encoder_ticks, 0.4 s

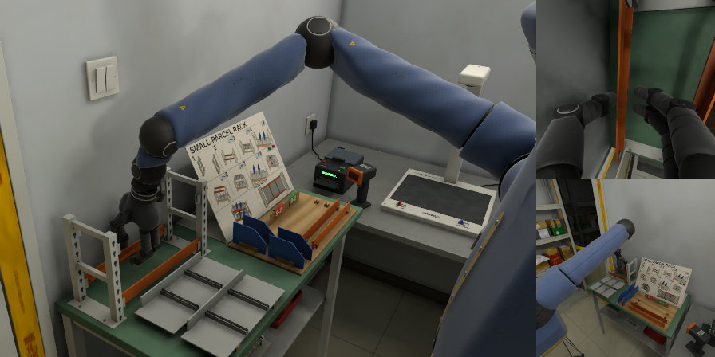R joints 111 5 -126 83 -54 8 -11, 924 72 52, 28 1 -96, -96 0 -28, 24, tips 0 -25 177, 15 22 178, -15 23 178. Torso joints 608. Base. Camera 150 787 769, 43 -79 -44, -86 -50 6
3306,2106,614,2987,1429,2143,1921,24,0,-25,177,15,22,178,-15,23,178,608,0,0,2048

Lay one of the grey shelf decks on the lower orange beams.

3337,2116,638,3006,1390,2204,1930,92,0,-61,177,15,60,178,-15,60,178,608,0,0,2048
